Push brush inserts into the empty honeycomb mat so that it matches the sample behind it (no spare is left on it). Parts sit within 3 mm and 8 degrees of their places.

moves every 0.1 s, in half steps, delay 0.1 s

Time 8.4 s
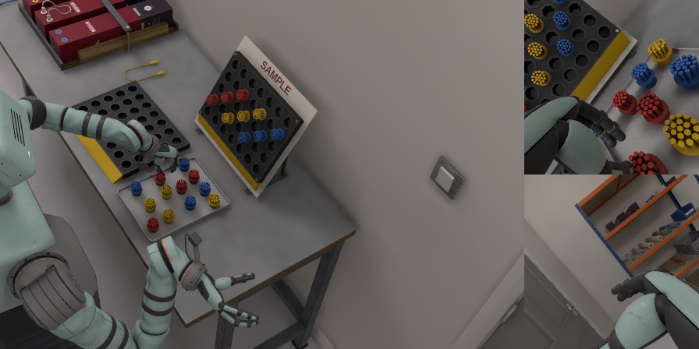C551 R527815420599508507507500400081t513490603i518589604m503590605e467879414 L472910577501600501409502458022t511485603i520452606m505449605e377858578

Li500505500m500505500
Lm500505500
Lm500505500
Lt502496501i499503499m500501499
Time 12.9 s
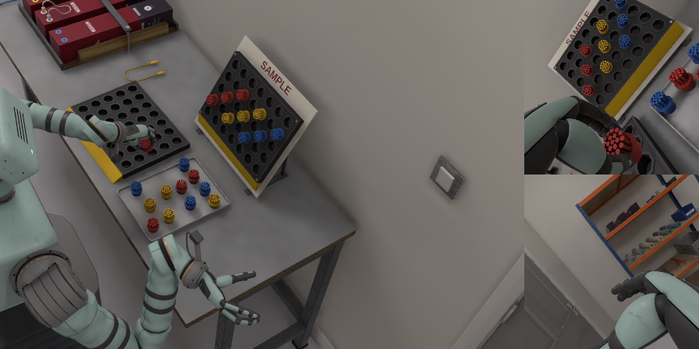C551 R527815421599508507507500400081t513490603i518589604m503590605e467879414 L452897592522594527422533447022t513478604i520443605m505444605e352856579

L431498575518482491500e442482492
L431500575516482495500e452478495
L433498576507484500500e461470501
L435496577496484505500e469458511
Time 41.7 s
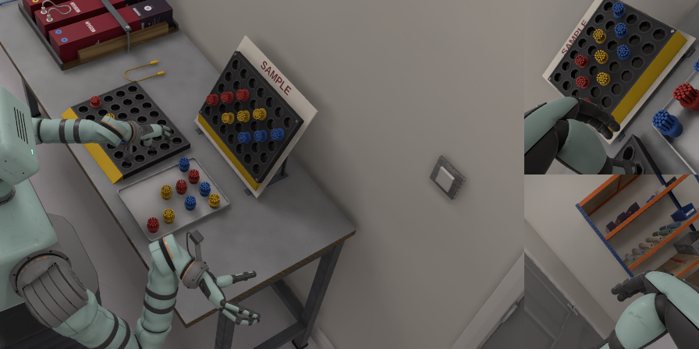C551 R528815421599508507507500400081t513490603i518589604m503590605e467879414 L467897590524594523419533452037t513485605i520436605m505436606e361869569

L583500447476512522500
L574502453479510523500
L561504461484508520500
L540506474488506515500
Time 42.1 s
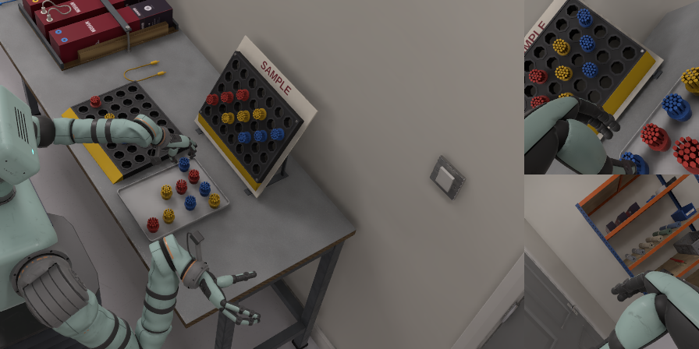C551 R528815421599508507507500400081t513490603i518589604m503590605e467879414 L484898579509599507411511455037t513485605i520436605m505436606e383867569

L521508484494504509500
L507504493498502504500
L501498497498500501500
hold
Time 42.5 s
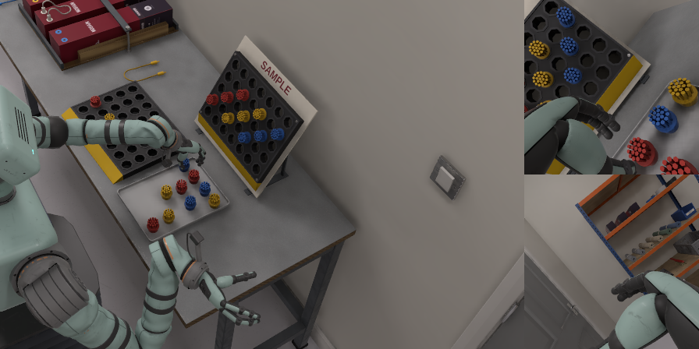C551 R528815421599508507507500400081t513490603i518589604m503590605e467879414 L489900576503600502410503457037t513485605i520436605m505436606e392865568

hold
L498498501
hold
L500500500
L504510502
L510524505
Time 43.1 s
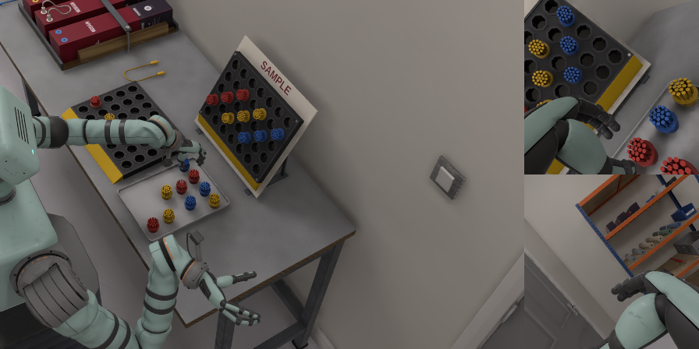C551 R528815421599508507507500400081t513490603i518589604m503590605e467879414 L489900576503600502410503457037t513485605i520436605m505436606e393865568

L510538505
L508544505
L504540502
L500530500t500495500i500504500m500504500
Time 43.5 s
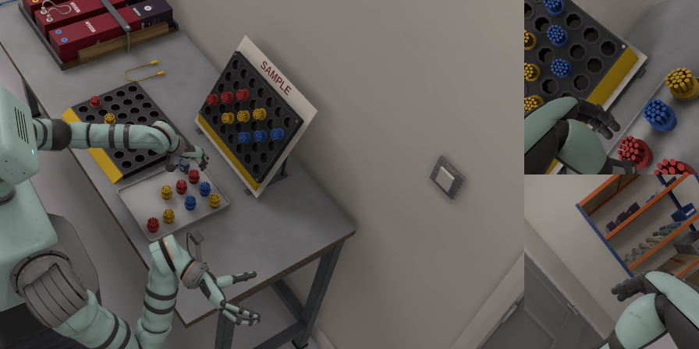C551 R528815421599508507507500400081t513490603i518589604m503590605e467879414 L491909577503600501410503457037t513485605i520436605m505436606e394866566

L497518499t500494500i500505500m500505500
L497510499i500505500m500506500
Lt500495500i500505500m500506500
Lt500495500i500505500m500506500
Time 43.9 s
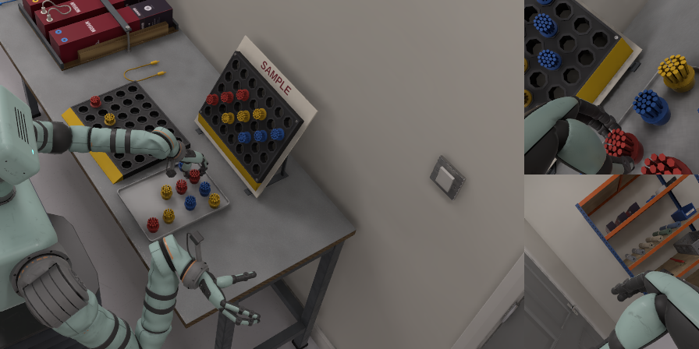C551 R528815421599508507507500400081t513490603i518589604m503590605e467879414 L491914577503600502410503457027t513480605i520440605m505440606e395867564

Lt500500499i500501500m500506500
Lt501495499i499502499m500502499
L497494499t501488497i499505499m500504498
L497480499t501484496i499506498m500504497
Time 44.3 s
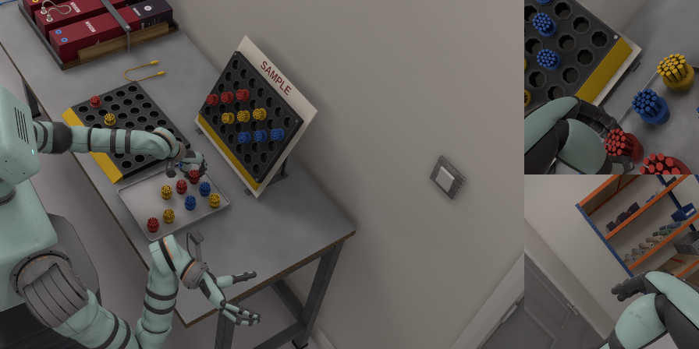C551 R528815421599508507507500400081t513490603i518589604m503590605e467879414 L491914577503600502410503457024t513481605i520442605m505444606e395867564

L496464500501500497500t501488497
L488448508505498492500t501488497i499507498m500506498e480492517
L475438521512494485500t501488497e464496521
L459442536518488479500t501487497
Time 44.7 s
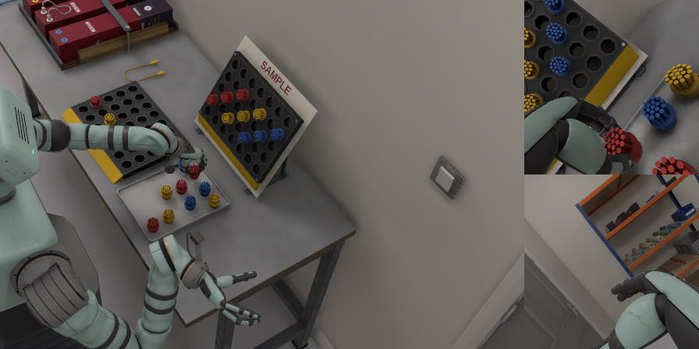C551 R528815421599508507507500400081t513490603i518589604m503590605e467879414 L491907578506600503410507456022t513478604i520442605m505444605e393866566

L441454549520486475500t501485496i499508498m500507497
L430468561522486474500t501483495i499509498
L424480567523486476500m499508497
L422490571523484480500
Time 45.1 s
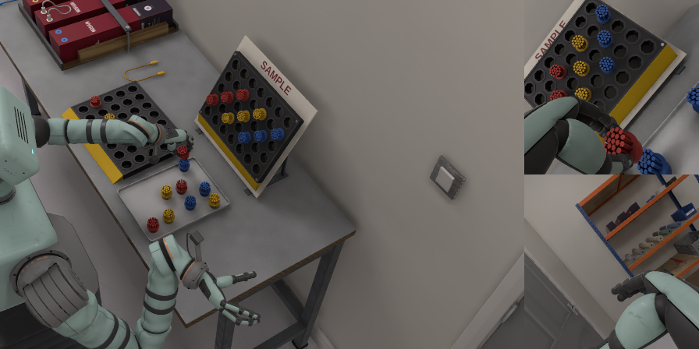C551 R528815421599508507507500400081t513490603i518589604m503590605e467879414 L480897589522596518418528451022t513478604i520443605m506444605e377868569

L423496573521484484500e423502499
L423500573519484488500e431498499
L423500573515484493500e440494498
L424498575506482501500e449484506
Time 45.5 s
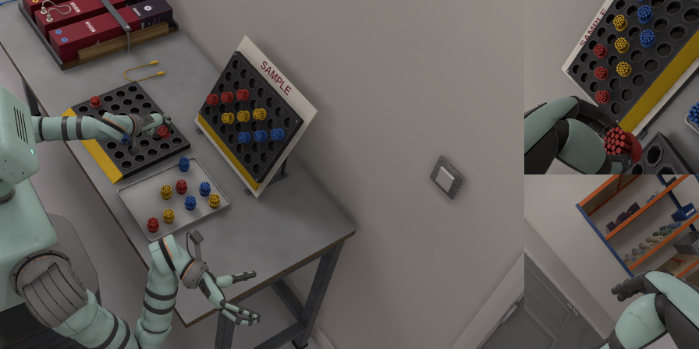C551 R528815421599508507507500400081t513490603i518589604m503590605e467879414 L463896605530589535428545447021t512478604i520443605m505445605e359869569

L424498575497482507500e459472517
L424498575489484509500e462460526
L427498575483484511500e468450532
L428500577478484514500
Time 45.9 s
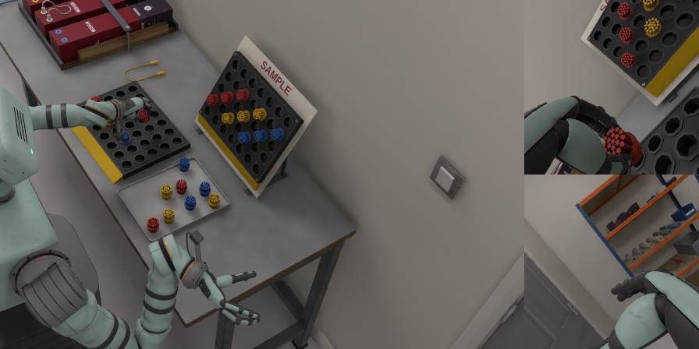C551 R528815421599508507507500400081t513490603i518589604m503590605e467879414 L446896622523590537434542438021t512478604i520443605m505445605e349862573

L430504576474484514500
L432512572471486514500
L438522563470486512500
L453530549473488510500
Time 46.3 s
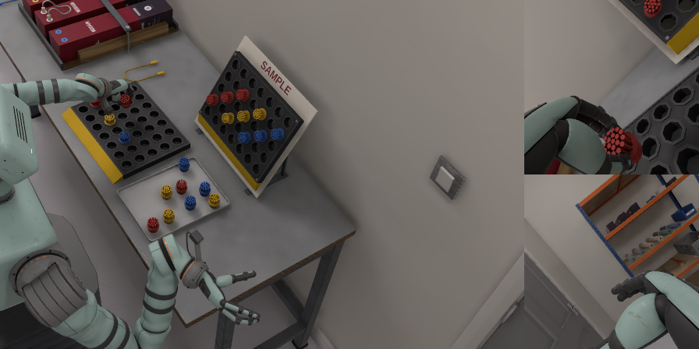C551 R527815421599508507507500400081t513490603i518589604m503590605e467879414 L430899638510597521438522425021t512478604i520443605m505445605e345850580

L468534532477490508500
L484528515484494505500
L495518503492496503500
L499506498497498502500
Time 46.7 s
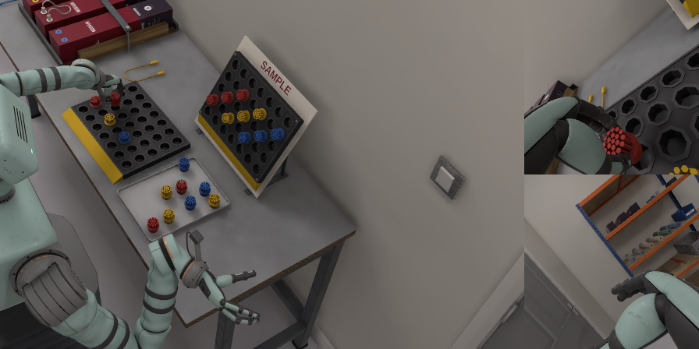C551 R527815421599508507507500400081t513490603i518589604m503590605e467879414 L423907646503600504443505418021t512478604i520443605m505445605e349847583

hold
hold
L500502496499500498500
L500508496497498495500
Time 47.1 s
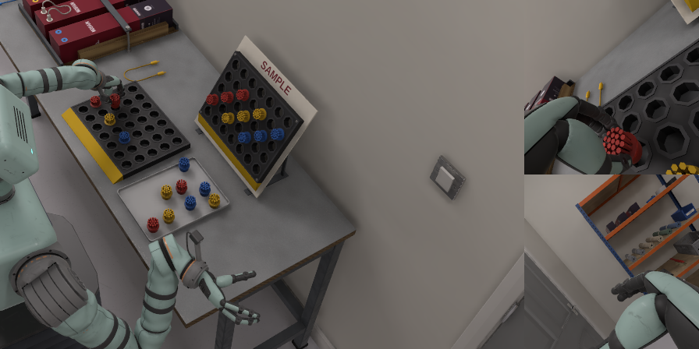C551 R527815421599508507507500400081t513490603i518589604m503590605e467879414 L423908646502600502444503417021t512478604i520443605m505445605e350847583

L498518497
L498522497
L501514497
hold
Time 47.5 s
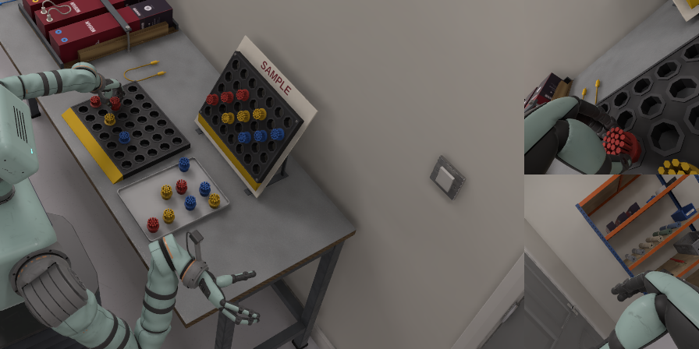C551 R527815421599508507507500400081t513490603i518589604m503590605e467879414 L423912646504600501445503417021t512478604i520443605m505444605e351849582

hold
hold
hold
hold
L500494496
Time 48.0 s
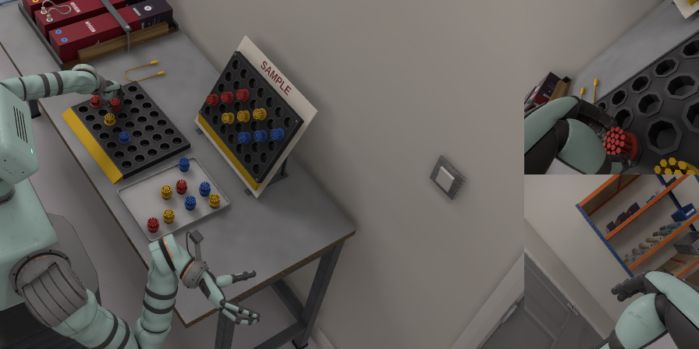C551 R527815421599508507507500400081t513490603i518589604m503590605e467879414 L423913646504600501445503417021t512478604i520443605m505444605e351850582

Lt503484496i499510498m500507498
hold
hold
hold
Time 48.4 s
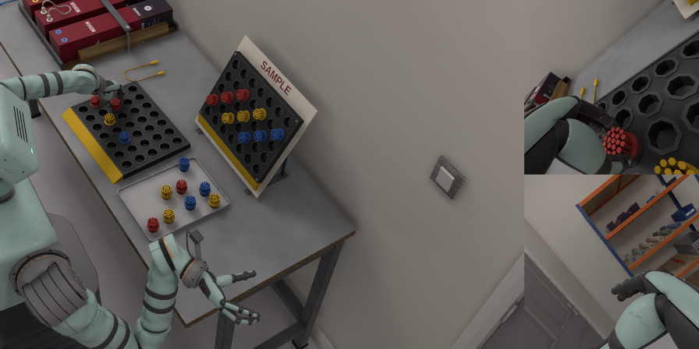C551 R527815421599508507507500400081t513490603i518589604m503590605e467879414 L423913646504600501445503417021t512478604i521443606m505444605e351850582

L500488496
L501480494500494500500
L502482496500480500500
L501490497500468500500
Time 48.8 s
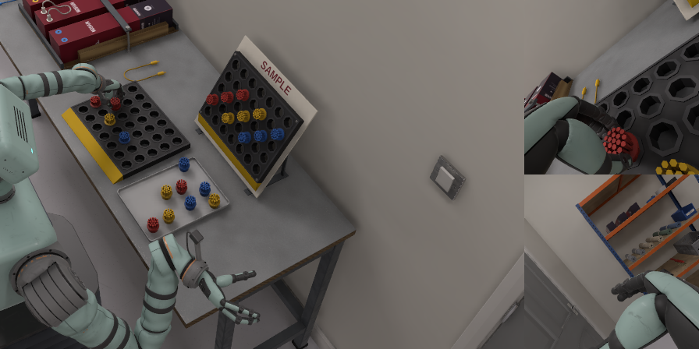C551 R527815421599508507507500400081t513490603i518589604m503590605e467879414 L423911645504600501446503416021t512478604i521442606m505444605e351849582

L500494496500462500500
L501496494500464500500
L502504496500474500500
L501510497500486500500
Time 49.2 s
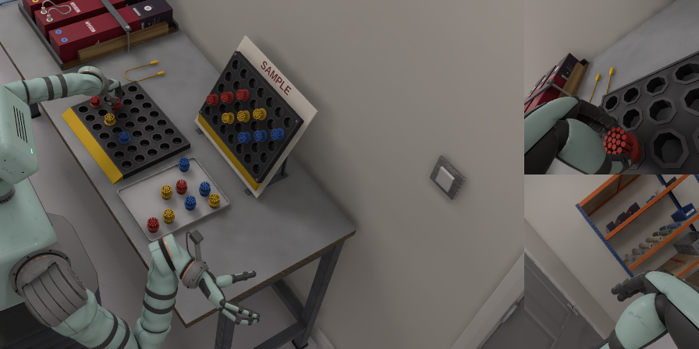C551 R527815421599508507507500400081t513490603i518589604m503590605e467879414 L423911645504600502469503405021t512478604i521443606m505444605e353852581

L500508496
hold
hold
L501484494
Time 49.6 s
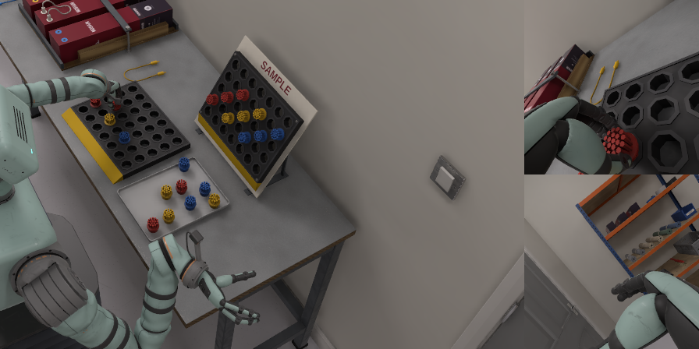C551 R527815421599508507507500400081t513490603i518589604m503590605e467879414 L423912645504600502475503403021t512477604i521443606m505444605e355854580

L501468494502500499500
L507450488508504497500
L513438480514510496500
L525444465522514493500
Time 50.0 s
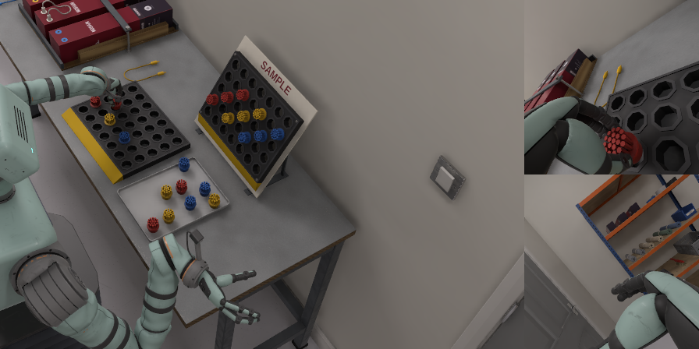C551 R528815421599508507507500400081t513490603i518589604m503590605e467879414 L424907645504600505474506404021t513478605i521443606m505445605e352853581

L538458452525518491500
L550470442527520490500e492518488
L559480436527520490500e502526485
L565488430527522490500e509534480
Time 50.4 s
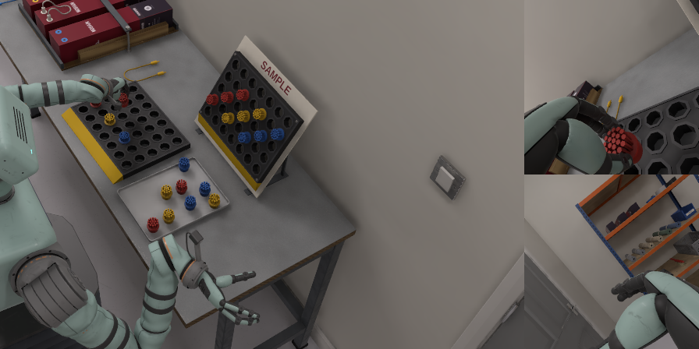C551 R527815421599508507507500400081t513490603i518589604m503590605e467879414 L432898636512597522463524410021t513478605i521443606m505445605e348854579

L564490426526524488500e514536477
L566496422521524489500i498511497m501506498e519536478
L569498422515524490500e528532480
L570498424510526494500e534524486
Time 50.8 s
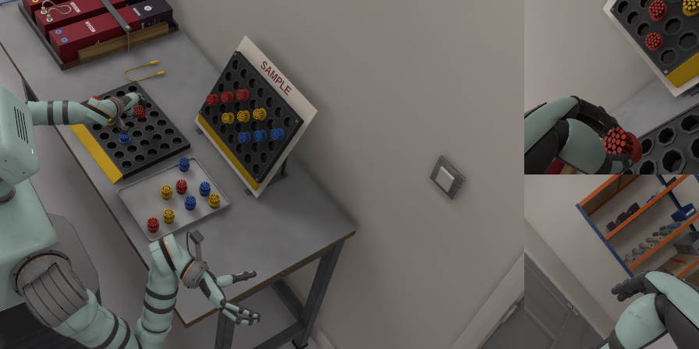C551 R528815421599508507507500400081t513490603i518589604m503590605e467879414 L447896621524590536451543424021t513478605i521443606m505445605e351861574

L571496426505526497500e539514494
L571498426497526502500e547506503
L571496426489526509500e556496509
L572498428485526514500e564490511
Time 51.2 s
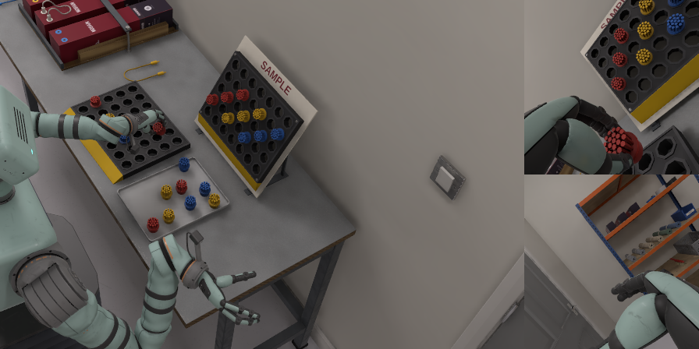C551 R528815421599508507507500400081t513490603i518589604m503590605e467879414 L463896604533588534439547436021t513478605i521443606m506445605e360865573

L572500430482524516500e571486511
L567506434480524520500
L563512438480522520500
L557522444480520520500
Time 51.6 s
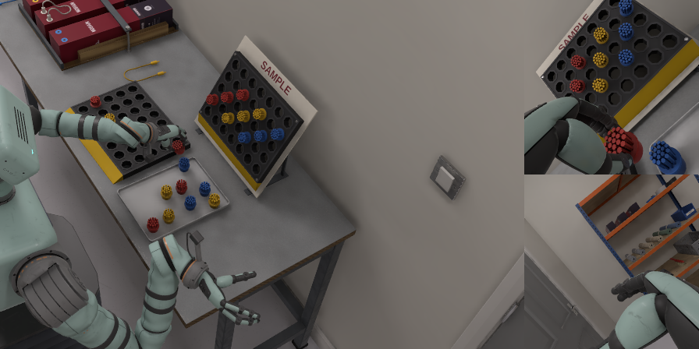C551 R528815421599508507507500400081t513490603i518589604m503590605e467879414 L479898589526595517423531444021t513478605i521443606m506445605e375863575

L550530452481520522500
L535536466482518521500
L522538479486514516500
L510538489492508510500
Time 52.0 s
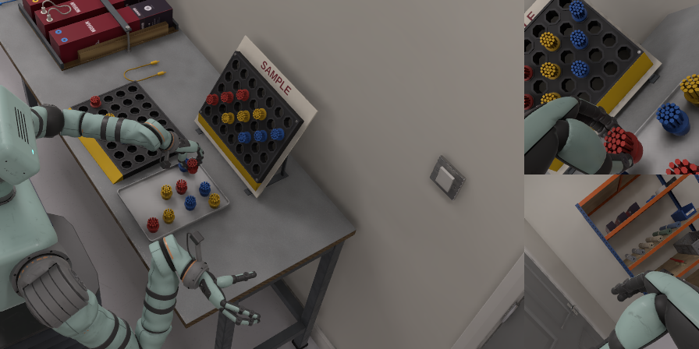C551 R528815421599508507507500400081t513490603i518589604m503590605e467879414 L490905578511599500412510454021t513478605i521443606m506445605e390860573

L501538494
L499528498
L498516501t501488497i498508498m500504499
L497506499t500496499i499503499m500501499
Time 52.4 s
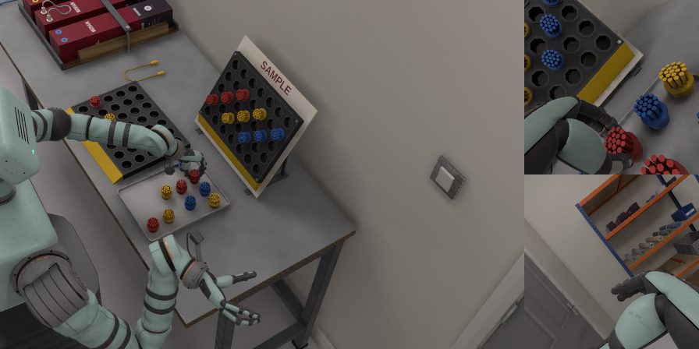C551 R528815421599508507507500400081t513490603i518589604m503590605e467879414 L491913577506600496410504456021t513478605i521443606m506445605e394861571

Lt500501500i500499500m500499500
Lt500501500i500499500m500499500
Lt500502500i500498500m500498500
Lt500502500i500498500m500497500
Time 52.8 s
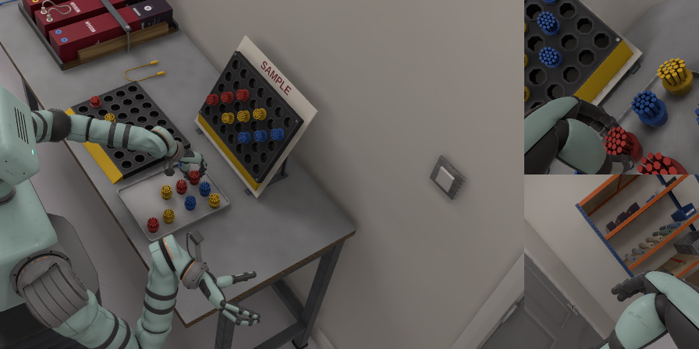C551 R528815421599508507507500400081t513490603i518589604m503590605e467879414 L491914577506600497410504456025t513480605i521441606m506443605e394861571

Lt500505500i500495500m500494500
Lt500506500i500495500m500492500
Lt500504500m500494500
Li500499500m500498500
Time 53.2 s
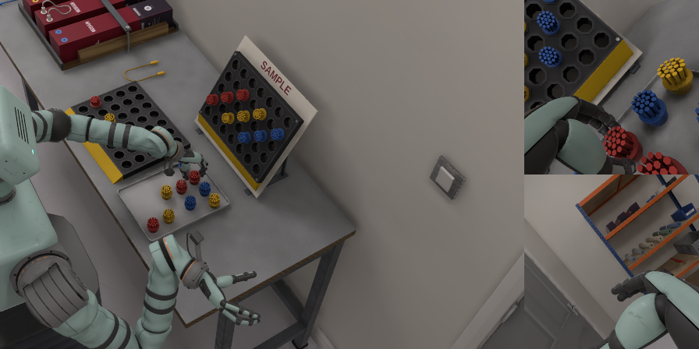C551 R528815421599508507507500400081t513490603i518589604m503590605e467879414 L491914577506600496410504456036t513485605i521436606m506436605e394861571

hold
L499486498
L499474498500502500500
L496462498500510500500
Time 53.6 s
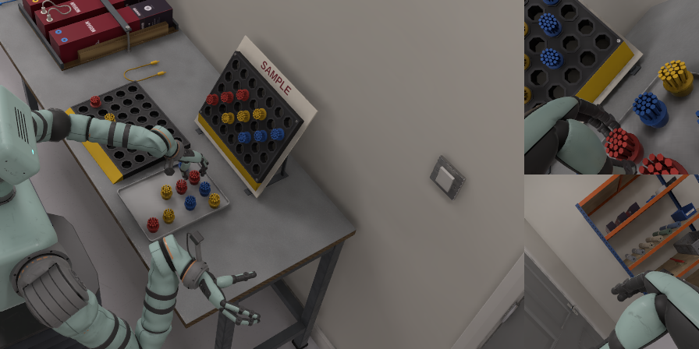C551 R528815421599508507507500400081t513490603i518589604m503590605e467879414 L491913577506600497410504457037t513486605i521436606m506435605e394861571

L494452494503518501500
L485450488504526502500
L478454481504530502500e482468531
L469468470503532501500
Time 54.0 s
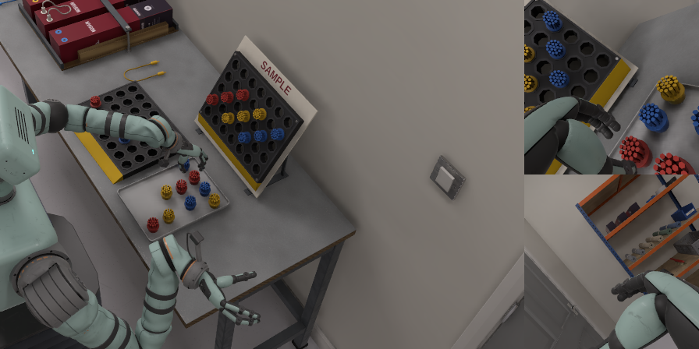C551 R528815421599508507507500400081t513490603i518589604m503590605e467879414 L489904575505600498404504471037t513486605i521436606m506435605e391857575

L463482464504532502500
L464492466504528502500
L468498473503524501500
L478498481501516502500
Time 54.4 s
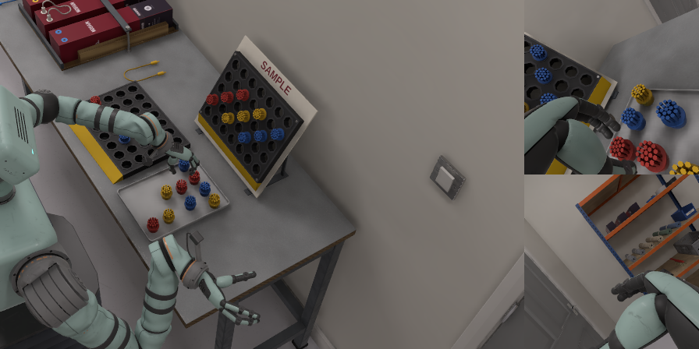C551 R528815421599508507507500400081t513490603i518589604m503590605e467879414 L482901568504600500400504493037t513486605i521436606m506435605e385853580

L487498487501510502500
hold
hold
hold
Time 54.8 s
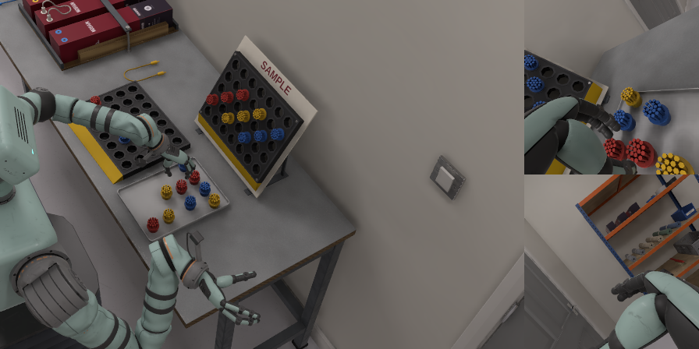C551 R528815421599508507507500400081t513490603i518589604m503590605e467879414 L480901566503600501400503500037t513486605i521436606m506435605e383852581

hold
hold
L497498499
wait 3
L503508501
L510520501
L512534500499500498500
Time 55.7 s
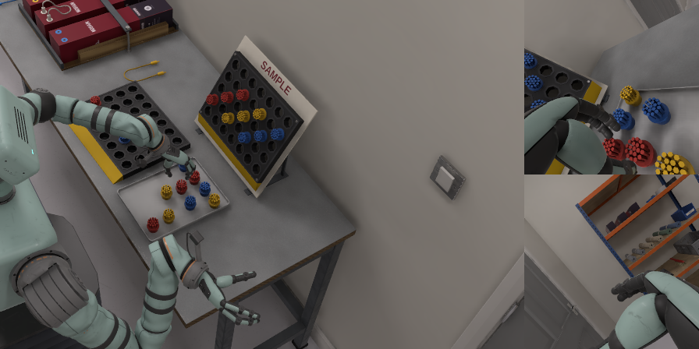C551 R528815421599508507507500400081t513490603i518589604m503590605e467879414 L480903566503600501400503499037t513486605i521436606m506435605e383853581

L510542501
L504538500
L499530498t500496500i499504500m500503500
L499520498t500494500i499507500m500505500
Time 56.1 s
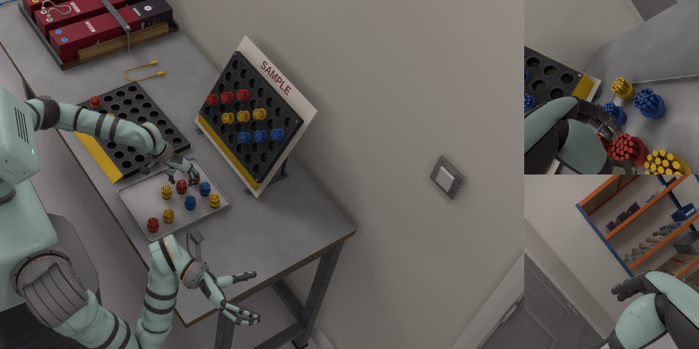C551 R528815421599508507507500400081t513490603i518589604m503590605e467879414 L482911567504600500400504499037t513486605i520436606m506436605e386857578

L499510498t500494500m500505500
L499502498t500495500i500507500m500505500
Lt500495500i500507500m500505500
Lt500501500i500502499m500505500
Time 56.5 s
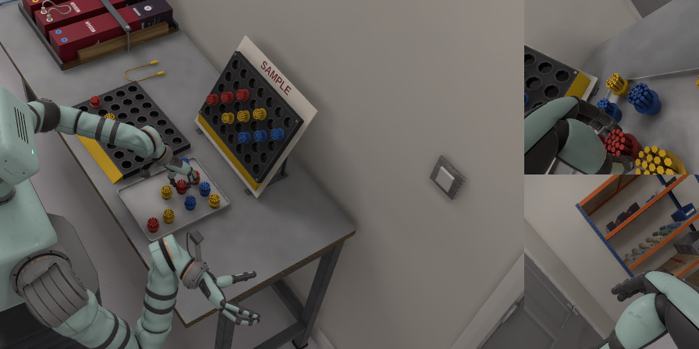C551 R528815421599508507507500400081t513490603i518589604m503590605e467879414 L483914566504600500400504499025t513480605i520443606m506442605e386858576

Lt500498500i500503499m500501500
L497496499t501491498i500506498m499502499
L497484499t502484496i499509498m499504498
L497468502502498499500t502480494i498511497m499507497
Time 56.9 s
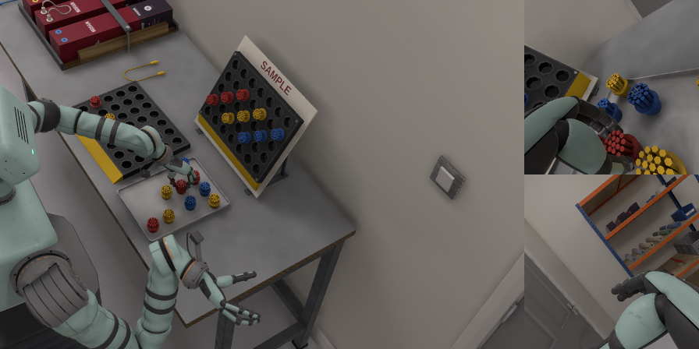C551 R528815421599508507507500400081t513490603i518589604m503590605e467879414 L482913566504600500400504499023t512480605i521444606m505444605e386858576

L488452510506494491500
L478442521511488484500
L462444541515484479500t502483495
L450454556518482476500
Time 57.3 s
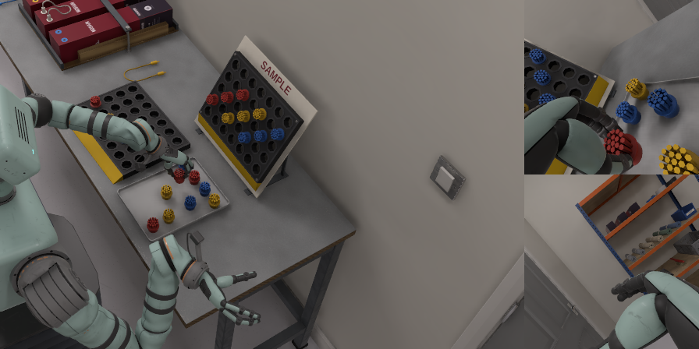C551 R528815421599508507507500400081t513490603i518589604m503590605e467879414 L479903570512599506401512493022t513479604i520444606m505444605e380856579

L442468568520480475500
L437480576521478477500
L435488580520476480500
L432494584520476483500
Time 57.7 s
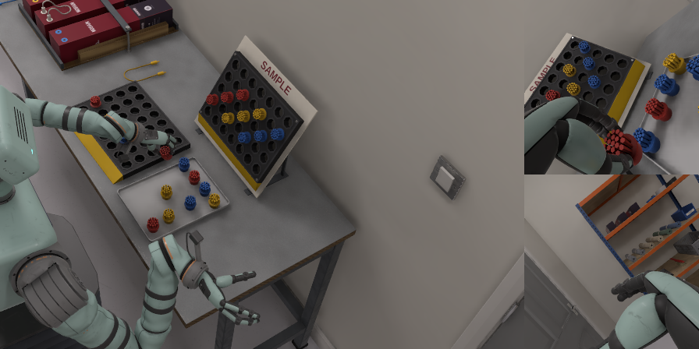C551 R527815421599508507507500400081t513490603i518589604m503590605e467879414 L467897586526594524407531482022t513479604i520444606m505444605e363858579

L432498586517476486500
L432500586513476491500
L434500585505476497500
L435498587497476502500
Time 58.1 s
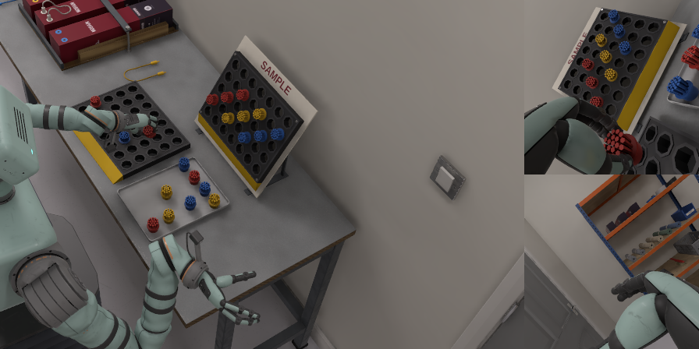C551 R527815421599508507507500400081t513490603i518589604m503590605e467879414 L453897605529588538414541470022t513479604i520444606m505444605e348859575

L436498589488476508500e476454522
L437498588483476511500e484442531
L439500587479476511500e493438533
L440504584474478512500
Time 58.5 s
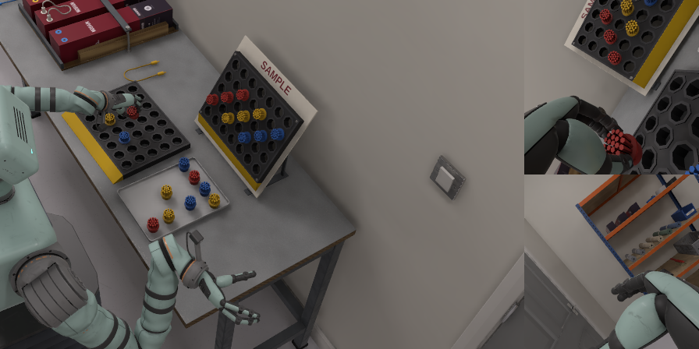C551 R527815421599508507507500400081t513490603i518589604m503590605e467879414 L438897625517593533419532451022t513479604i520444606m505444605e342850579

L442508580471478511500
L447514572471480511500
L458524557473482510500
L469530541477484508500
